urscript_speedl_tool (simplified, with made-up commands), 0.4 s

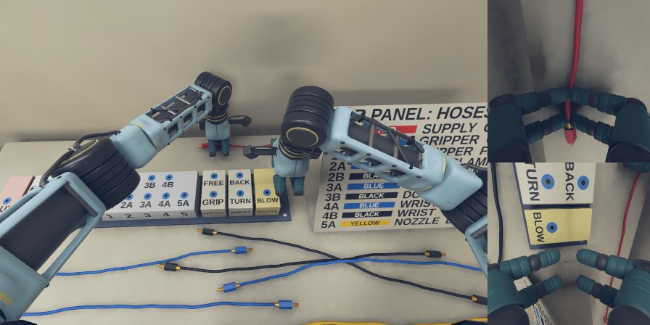R 89 461 297, -1 98 20, -3 -20 98, 16, tips 19 -16 109, 19 16 109, -19 16 109, -19 -16 109. L -71 576 467, 0 100 4, 3 4 -100, 0, tips 19 7 108, 19 -7 108, -19 -8 109, -19 9 108. Base. Head 0 54. Camera 573, 0 81 58, 100 0 0

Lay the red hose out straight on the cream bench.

right: speedl(in_tool([0.000, 0.000, 0.000, 0.00, 0.00, 0.00]), a=5)
right: rq_move(218)
right: set_thumb([0.000, 0.000, 0.000])
right: set_index([0.000, 0.000, 0.000])
right: set_middle([0.000, 0.000, 0.000])
right: set_ring([0.000, 0.000, 0.000])
left: speedl(in_tool([0.004, 0.001, -0.017, 0.00, 0.00, 0.00]), a=5)
left: rq_move(255)
left: set_thumb([0.000, 0.018, 0.020])
left: set_index([0.000, -0.023, 0.033])
left: set_middle([0.000, -0.023, 0.033])
left: set_ring([0.000, 0.025, 0.033])
set_base([0.000, 0.000, 0.000])
set_head([0.00, 0.00])
